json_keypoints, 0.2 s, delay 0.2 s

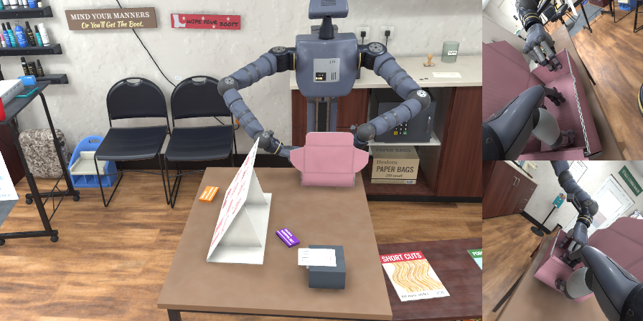R 509 -118 840, 2 38 -92, 4 92 38, 11, tips 15 36 123, 24 62 125, 4 62 125, -10 43 57, -22 42 51. L 524 31 817, -1 0 -100, -21 98 0, 61, tips 15 -11 124, 24 -87 125, 6 -87 124, -10 -40 64, -22 -40 59. Base. Camera 2164 -158 1828, -86 -12 -49, -10 99 -6
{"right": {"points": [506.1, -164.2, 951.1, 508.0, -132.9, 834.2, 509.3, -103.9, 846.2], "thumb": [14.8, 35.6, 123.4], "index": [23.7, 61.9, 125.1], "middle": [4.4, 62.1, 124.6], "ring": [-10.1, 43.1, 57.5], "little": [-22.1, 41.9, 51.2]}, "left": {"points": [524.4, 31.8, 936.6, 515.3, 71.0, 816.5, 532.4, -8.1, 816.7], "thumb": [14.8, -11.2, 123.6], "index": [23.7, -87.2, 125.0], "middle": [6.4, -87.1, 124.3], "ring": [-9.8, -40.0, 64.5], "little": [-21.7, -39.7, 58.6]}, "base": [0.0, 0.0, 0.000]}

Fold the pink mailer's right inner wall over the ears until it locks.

{"right": {"points": [507.3, -187.6, 942.7, 509.7, -130.7, 836.6, 510.5, -113.7, 847.7], "thumb": [19.5, 67.3, 107.4], "index": [20.9, 43.9, 117.5], "middle": [4.8, 46.8, 116.5], "ring": [-10.0, 42.8, 57.1], "little": [-21.8, 42.0, 51.1]}, "left": {"points": [524.4, 35.5, 923.2, 513.9, 76.9, 803.6, 531.8, -4.8, 802.9], "thumb": [15.0, -7.4, 124.0], "index": [23.3, -86.2, 125.1], "middle": [5.9, -86.3, 125.2], "ring": [-9.9, -39.9, 64.4], "little": [-21.5, -39.7, 58.8]}, "base": [0.0, 0.0, -0.001]}
